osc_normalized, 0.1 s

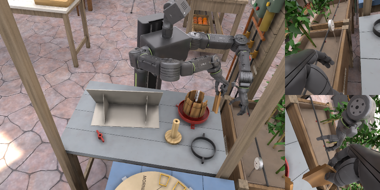R 448 119 982, 34 -33 -88, 44 88 -16, 3, tips 13 32 105, 20 47 105, 4 47 105, -8 35 47, -19 36 43. L 515 234 857, -19 -32 -93, -98 7 17, 69, tips 13 2 104, 19 -80 105, 6 -81 105, -8 -34 55, -18 -34 49. Base. Camera 996 -753 1837, -61 39 -69, 51 86 3

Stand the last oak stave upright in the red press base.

[-0.041, 0.022, -0.058, 0.049, 0.096, -0.039, 1.00, 0.000, 0.000, 0.000, 0.000, 0.000, 0.000, 0.000, 0.000, 0.000, 0.000, 0.000, 0.000, 0.000, 0.000, 0.000, -0.024, 0.066, -0.051, 0.043, -0.085, -0.062, -0.72, 0.000, 0.000, 0.000, 0.000, 0.000, 0.000, 0.000, 0.000, 0.000, 0.000, 0.000, 0.000, 0.000, 0.000, 0.000, 0.000, 0.000, 0.000]
